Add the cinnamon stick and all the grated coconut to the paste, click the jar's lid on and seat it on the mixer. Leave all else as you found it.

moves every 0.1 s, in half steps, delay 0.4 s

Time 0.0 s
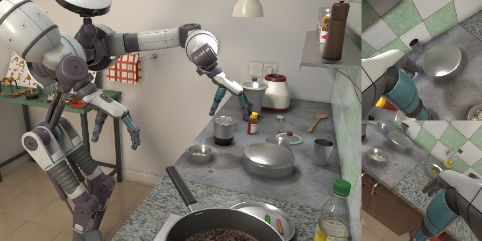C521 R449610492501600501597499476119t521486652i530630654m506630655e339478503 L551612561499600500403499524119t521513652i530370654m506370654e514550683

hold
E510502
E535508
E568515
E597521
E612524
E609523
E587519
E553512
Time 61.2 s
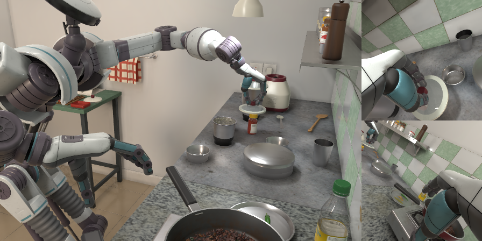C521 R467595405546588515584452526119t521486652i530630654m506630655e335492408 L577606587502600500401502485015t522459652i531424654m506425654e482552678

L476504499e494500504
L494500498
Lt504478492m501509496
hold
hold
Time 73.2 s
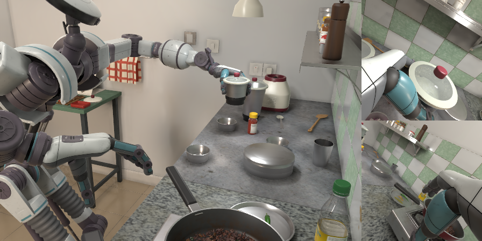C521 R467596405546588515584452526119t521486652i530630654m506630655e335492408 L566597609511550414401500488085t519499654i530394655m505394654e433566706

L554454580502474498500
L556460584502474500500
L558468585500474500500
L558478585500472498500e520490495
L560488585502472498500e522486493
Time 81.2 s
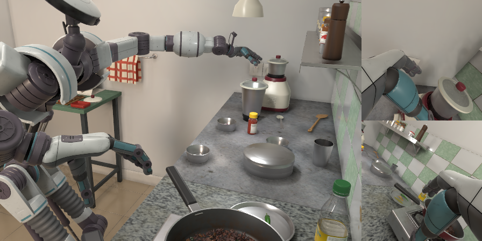C521 R467595405546588515584452526119t521486652i530630654m506630655e335492408 L611587721581550469464500407119t522514652i530375655m505370655e444563703

hold
hold
hold
hold
hold
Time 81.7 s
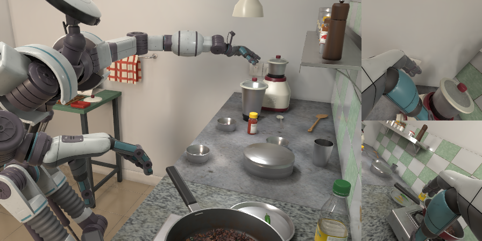C521 R467596405545588515584452526119t521486652i530630654m506630655e335492408 L609587722581550469464500407119t522514652i530375655m505370655e442563703

hold
hold
hold
hold
hold
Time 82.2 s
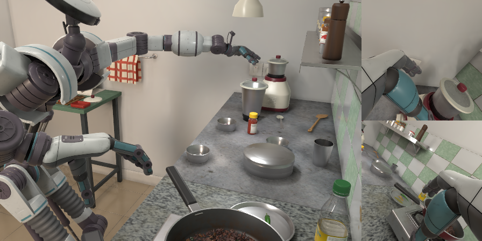C521 R467596405545588515584452526119t521486652i530630654m506630655e335492408 L609587722581550469464500407119t522514652i530375655m505370655e442563703

hold
hold
hold
hold
hold
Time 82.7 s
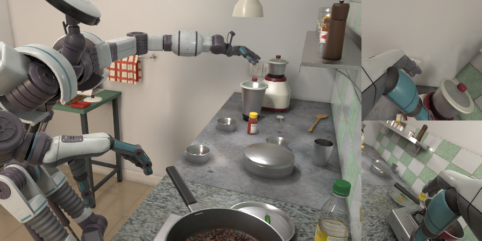C521 R467595405546588515584452526119t521486652i530630654m506630655e335492408 L609587722581550469464500407119t522514652i530375655m505370655e442563703

hold
hold
hold
hold
hold
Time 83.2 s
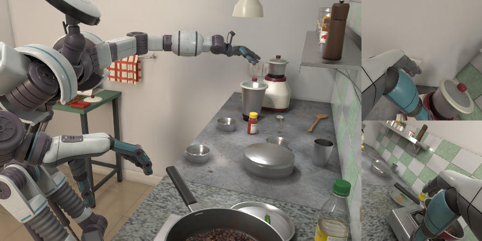C521 R467595405546588515584452526119t521486652i530630654m506630655e335492408 L609587722581550469464500407119t522514652i530375655m505370655e442563703

hold
hold
hold
hold
hold
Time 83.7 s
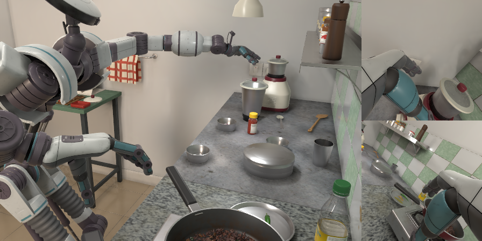C521 R467595405546588515584452526119t521486652i530630654m506630655e335492408 L609587722581550469464500407119t522514652i530375655m505370655e442563703

done
